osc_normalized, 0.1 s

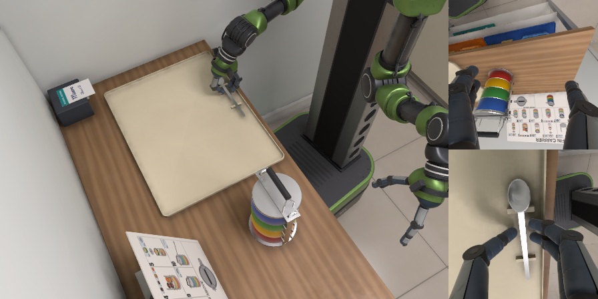R 325 -198 28, -4 1 -100, -99 17 4, 17, tips 0 -18 145, 12 16 146, -12 17 146. L 342 476 204, 38 -19 -91, 45 89 0, 126, tips 0 75 145, 12 -74 147, -12 -74 147. Base. Camera 879 571 1139, -30 -44 -85, -79 62 -4

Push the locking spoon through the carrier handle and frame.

[0.000, 0.000, 0.000, 0.000, 0.000, 0.000, 0.73, 0.000, 0.000, 0.000, 0.000, 0.000, 0.000, 0.000, 0.000, 0.000, 0.000, 0.000, 0.000, 0.000, 0.000, 0.000, -1.00, 0.000, 0.000, 0.000, 0.000, 0.000, 0.000, 0.000, 0.000, 0.000, 0.000, 0.000, 0.000]
